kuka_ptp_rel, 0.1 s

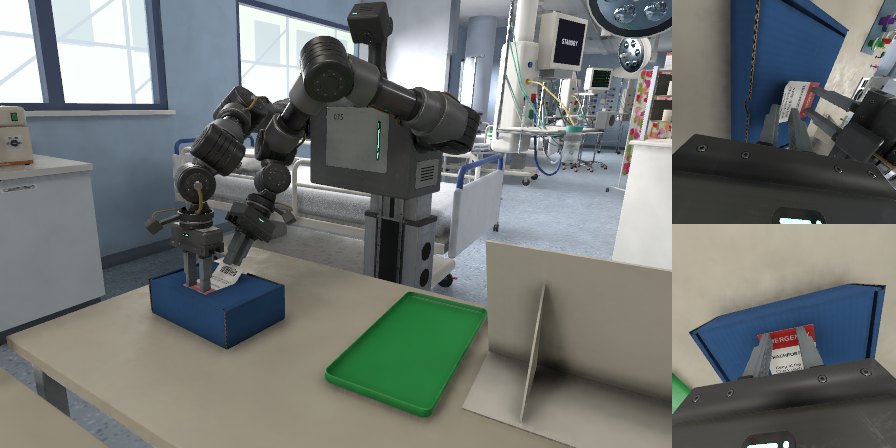R joints 98 -17 -132 41 -62 36 -29, 644 3 93, 4 0 -100, 7 -100 0, 35. L joints 113 -16 -131 104 -59 -20 123, 551 -4 114, 61 4 -79, 79 6 61, 14. Torso joints 711. Base. Camera 1108 770 459, -73 -63 -27, -65 76 2

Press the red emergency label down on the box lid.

R: PTP_REL {A1 0.02, A2 0.07, A3 0.09, A4 0.12, A5 -0.01, A6 -0.11, A7 0.02}
R: GRIP(35.0)
L: PTP_REL {A1 0.19, A2 1.82, A3 1.38, A4 0.12, A5 0.69, A6 3.12, A7 -2.00}
